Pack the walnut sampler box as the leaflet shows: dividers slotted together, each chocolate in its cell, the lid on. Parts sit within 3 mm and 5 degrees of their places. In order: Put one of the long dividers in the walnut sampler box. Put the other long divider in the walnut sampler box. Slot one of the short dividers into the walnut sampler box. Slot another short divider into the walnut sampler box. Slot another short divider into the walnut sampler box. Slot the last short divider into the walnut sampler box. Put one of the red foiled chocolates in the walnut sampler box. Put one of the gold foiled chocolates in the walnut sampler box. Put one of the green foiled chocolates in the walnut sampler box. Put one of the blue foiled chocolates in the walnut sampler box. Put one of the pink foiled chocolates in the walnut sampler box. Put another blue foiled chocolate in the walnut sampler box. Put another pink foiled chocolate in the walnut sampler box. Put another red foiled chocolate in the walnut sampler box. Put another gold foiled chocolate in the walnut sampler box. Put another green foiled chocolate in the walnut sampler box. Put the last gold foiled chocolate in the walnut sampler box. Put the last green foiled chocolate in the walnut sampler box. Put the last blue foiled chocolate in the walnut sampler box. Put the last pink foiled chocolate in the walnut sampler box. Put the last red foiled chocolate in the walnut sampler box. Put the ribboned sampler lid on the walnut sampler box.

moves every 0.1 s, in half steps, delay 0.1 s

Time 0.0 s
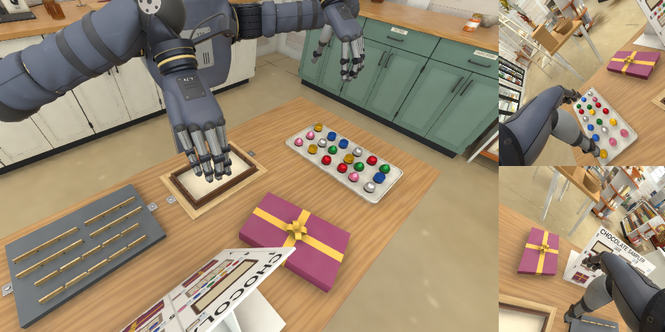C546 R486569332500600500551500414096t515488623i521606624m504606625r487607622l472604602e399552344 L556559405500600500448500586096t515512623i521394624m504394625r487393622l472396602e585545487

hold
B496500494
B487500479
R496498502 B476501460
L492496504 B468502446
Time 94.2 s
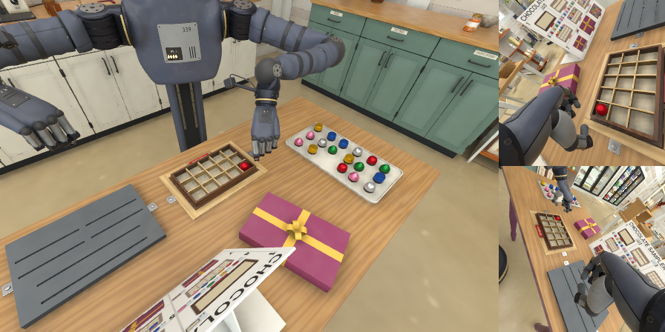C546 R408581344500600500598500481000t517535607i518558608m507543574r490540566l479539560e330559396 L514612380500600500504500600022t517479607i517427608m506456574r490460566l479461559e573569459

L604498543500494500500e527480602
L606502545500494500500e519480602
L606500545500494500500
L604502543500494500500
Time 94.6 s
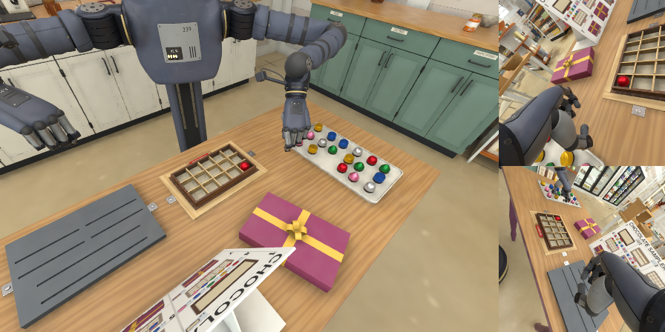C546 R408581344500600500598500481000t517535607i518558608m507543574r490540566l479539560e330559396 L536612389500600499500501600022t516479607i517427608m506456574r490460566l479461559e579564480

L598514541500494500500
L590528537
L566536525502496500500
L538534514
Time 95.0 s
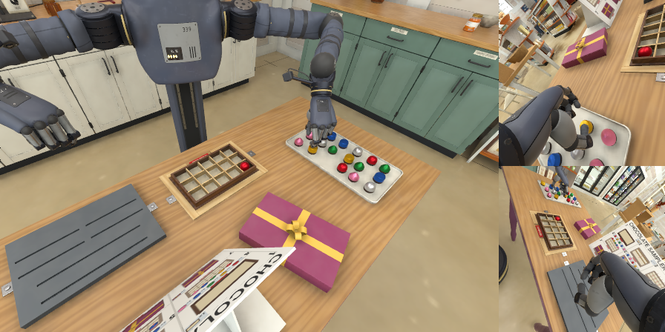C546 R408581344500600500598500481000t517535607i518558608m507543574r490540566l479539560e330559396 L556615397500600499497501600022t516479607i517427608m506456574r490460566l479461559e579561497

L514522506
L504508502
hold
hold
hold
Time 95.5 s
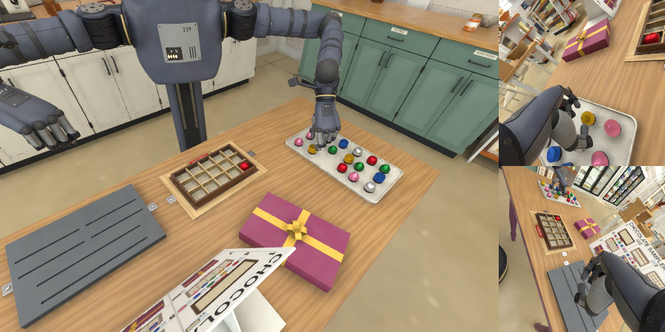C546 R408581344500600500598500481000t517535607i518558608m507543574r490540566l479539560e330559396 L560619398500600500496500600022t516479607i517427608m506456574r490460566l479461559e579561500

L500512498
L502522498t501496500i501505500
L502526498t501495500
L500520498i501506500
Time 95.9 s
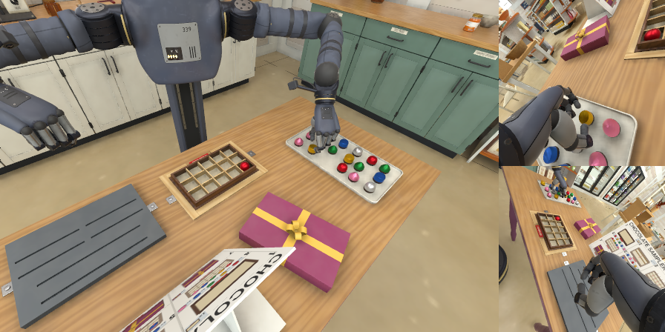C546 R408581344500600500598500481000t517535607i518558608m507543574r490540566l479539560e330559396 L560622398500600500496500600019t517477607i517430608m506456574r490460566l479461559e579561499

L498512500i500506500
Lt500499500i500506500
L500502502t499502499i500501499
Lt500499498i501502498m500500498r500500498l500500498
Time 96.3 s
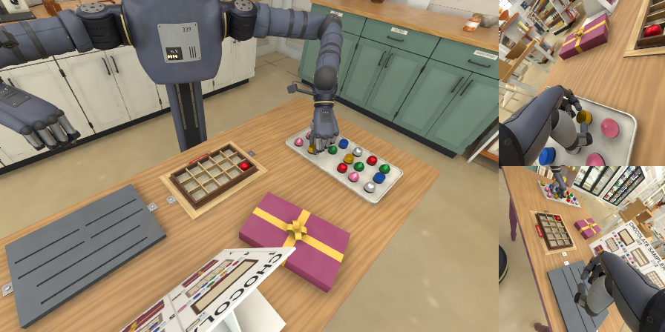C546 R408581344500600500598500481000t517535607i518558608m507543574r490540566l479539560e330559396 L560624398500600500496500600015t517475607i517435609m506456574r490460566l479461559e579562499

Lm500500497r500500497
Lt500496499i500503499m500500497r500500497l500500497
Lm500500497r500500497
Lt500498500m500500497r500500497l501499498
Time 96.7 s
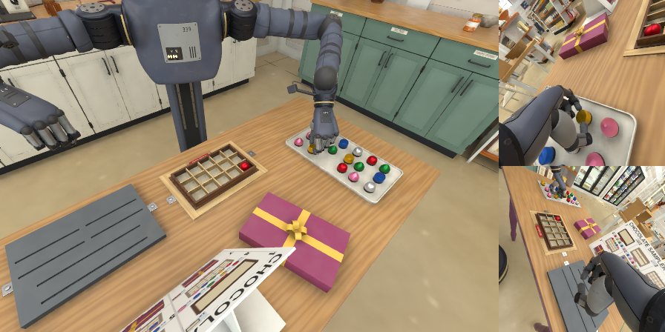C546 R408581344500600500598500481000t517535607i518558608m507543574r490540566l479539560e330559396 L560625398500600500496500600014t517475606i518435607m506456571r490460563l479461557e579562499

L500498498t500498499m500500497l501499498
L500484500
L500468500m500500498r500499498l500499499
L494454496
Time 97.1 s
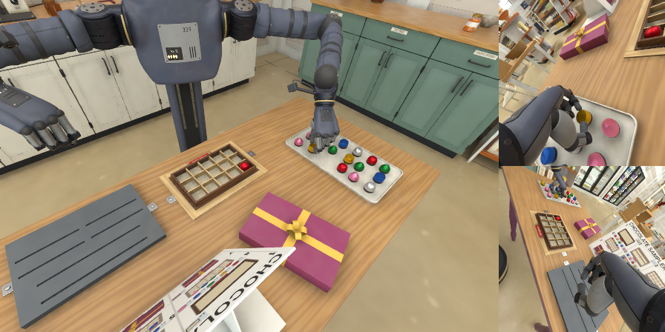C546 R408581344500600500598500481000t517535607i518558608m507543574r490540566l479539560e330559396 L560622398500600500496500600014t517474607i517435608m506456568r490460561l479460554e579562499

L482446490
L456448480500502500500
L432456469500504500500
L414472461500504500500e503504432
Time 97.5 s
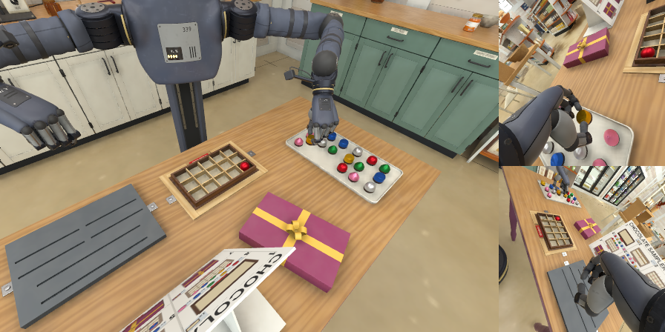C546 R408581344500600500598500481000t517535607i518558608m507543574r490540566l479539560e330559396 L553612395500600500497500600014t517474607i517435608m506456567r490459559l479459554e579561497

L404490457500504500500
L402498455500506500500
L400500455500506500500
L402500455500504500500
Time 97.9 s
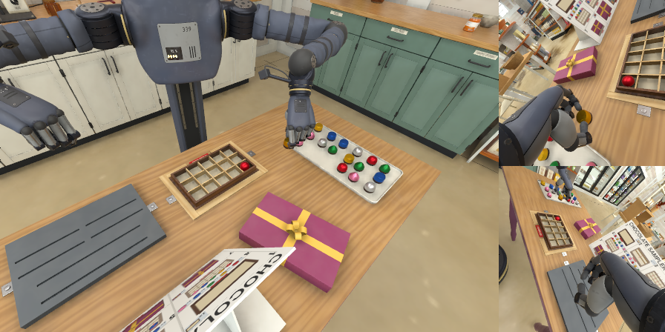C546 R408581344500600500598500481000t517535607i518558608m507543574r490540566l479539560e330559396 L533610386500600500500500600014t517474607i517435608m506456567r490459559l479459554e579563480

L402500455498504500500
L402500455498504500500e467510402
L402502455500506500500e459504400
L406510457
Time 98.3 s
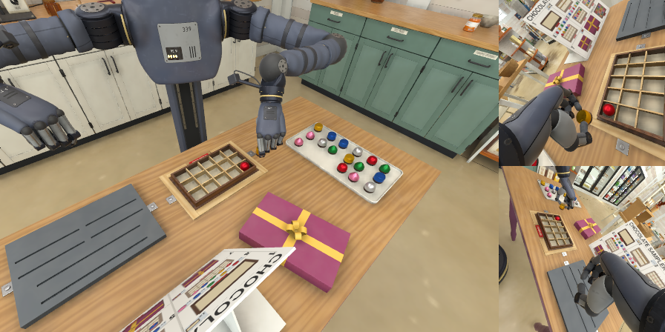C546 R408581344500600500598500481000t517535607i518558608m507543574r490540566l479539560e330559396 L512610376500600500503500600014t517474607i517435608m506456567r490459559l479459554e573567459

L416524463500504500500
L442532475
L466532486
L486518494
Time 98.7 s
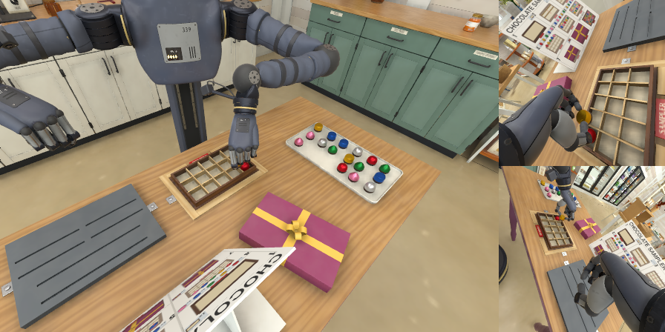C546 R408581344500600500598500481000t517535607i518558608m507543574r490540566l479539560e330559396 L497615369501600500506500600014t517474607i517435608m506456567r490459559l479459554e564570443

hold
L500500500
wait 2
L502510502
L502520502500502502500
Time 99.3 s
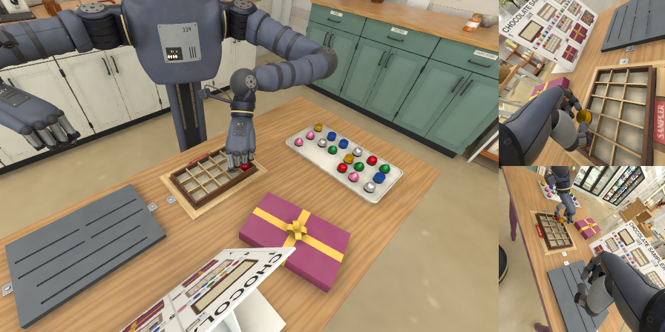C546 R408581344500600500598500481000t517535607i518558608m507543574r490540566l479539560e330559396 L496616369500600500506500600014t517474607i517435608m506456567r490459559l479459554e563572441

L502526502
L502526502
L500524500
L500520500i501503499r500499500
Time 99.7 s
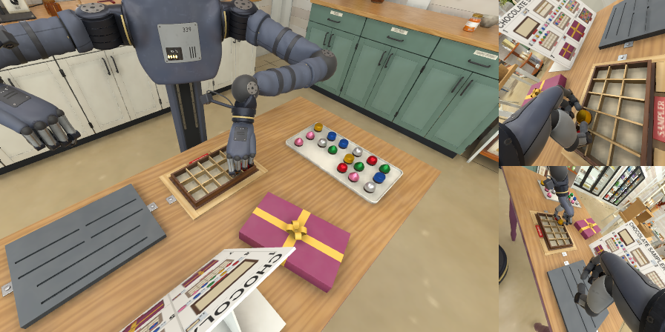C546 R408581344500600500598500481000t517535607i518558608m507543574r490540566l479539560e330559396 L496621369500600500507500600014t517474607i517435608m506456567r490459559l479459554e563574443

L500510500t500499500i500501500r500499500
L500504500t500501500i500499500r500501500
Lt500503500i500498500r500501500
Lt500504501i500496500
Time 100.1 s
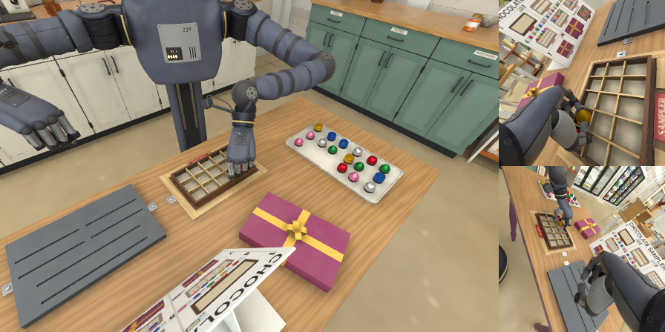C546 R408581344500600500598500481000t517535607i518558608m507543574r490540566l479539560e330559396 L496624369500600500507500600014t517474607i517434608m506456567r490459559l479459554e563576443

Lt499503500i499495500m500500501
Lm500500504r500500502l500501502
Lt500500499m500500506r500500504l500502503
Lm500500505r500500504
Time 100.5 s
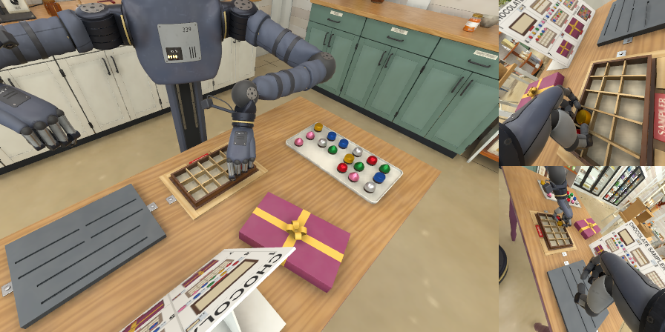C546 R408581344500600500598500481000t517535607i518558608m507543574r490540566l479539560e330559396 L496624369500600500507500600020t516478607i517429608m506456568r490460560l479459554e563576443

Lm500500503r500500504l501501503
Lm500500502l500500502
Ll500500502
hold
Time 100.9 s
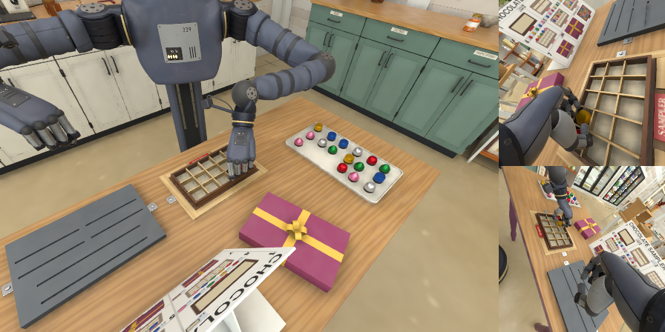C546 R408581344500600500598500481000t517535607i518558608m507543574r490540566l479539560e330559396 L496624369500600500507500600020t517477606i517429608m506456574r491460565l479461559e563576443

L500498500
L500488502
L500476502t500501500i500499500
L506468500
L514464500
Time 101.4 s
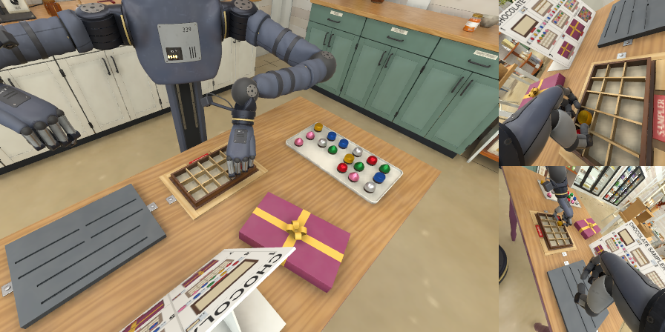C546 R408581344500600500598500481000t517535607i518558608m507543574r490540566l479539560e330559396 L496622369499600500507500600020t517478606i517428608m506456574r491460565l479461559e563575443

L538458504t500501500e522466522
L562454507
L588468509
L604488509
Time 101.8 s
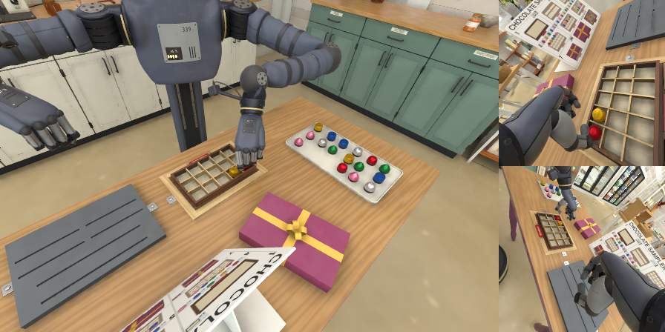C546 R408581344500600500598500481000t517535607i518558608m507543574r490540566l479539560e330559396 L503613369500600500507500600022t517479606i517428608m506456574r491460565l479461559e567569447

L612500509
L612502509
L610500511
L610500511
